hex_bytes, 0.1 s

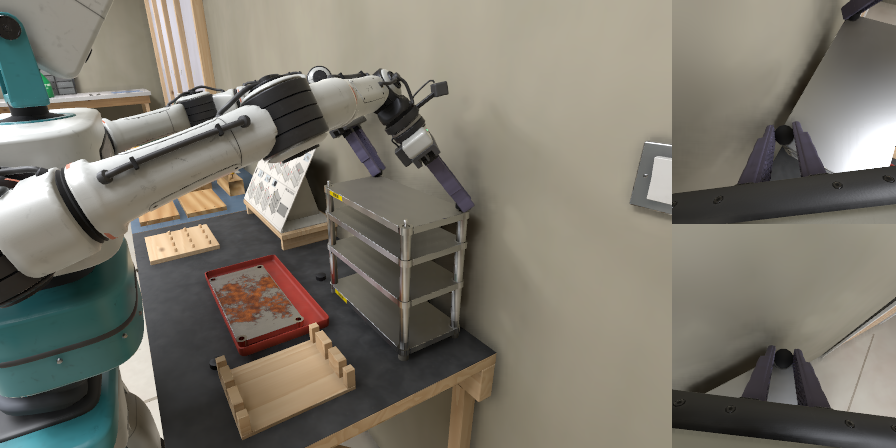R 232 265 727, 61 79 -9, -14 0 -99, 27. L 91 265 991, 52 82 -25, -43 -1 -90, 27. Base. Camera 582, -2 38 92, 100 5 0

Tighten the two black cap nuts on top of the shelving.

800800800800800800FFF8008008007FA80280DB14800800800
